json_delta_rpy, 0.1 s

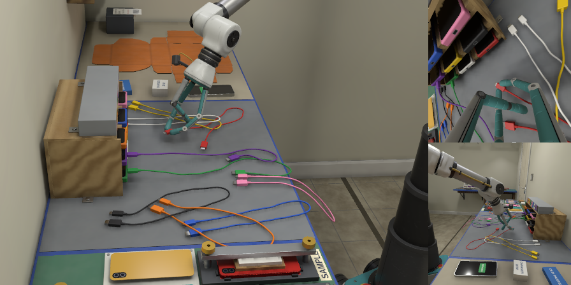R 593 -409 887, 56 8 -83, -82 -9 -56, 36, tips 0 53 155, 10 0 198, -10 3 197. Base. Camera 1139 751 1596, -44 -74 -50, -87 48 5

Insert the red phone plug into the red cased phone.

{"arm": {"position": {"x": 4.3, "y": -2.3, "z": 1.1}, "rotation": {"roll": 0.1, "pitch": 0.1, "yaw": -3.7}, "grip": 0.12}}
